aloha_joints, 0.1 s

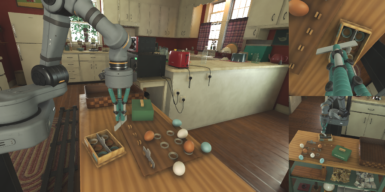R joints -45 83 13 115 -16 60 -40, 411 -77 146, 1 1 -100, -26 -96 -1, 7. Torso joints 655. Base. Camera 277 -580 434, 40 85 -35, 91 -42 4
[-0.784, 1.456, 0.231, 2.011, -0.271, 1.049, -0.692, 0.06, 0.655, 0.000, 0.000, 0.000]

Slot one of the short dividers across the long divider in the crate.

[-0.803, 1.533, 0.199, 2.098, -0.255, 0.986, -0.564, 0.00, 0.655, 0.000, 0.000, 0.000]
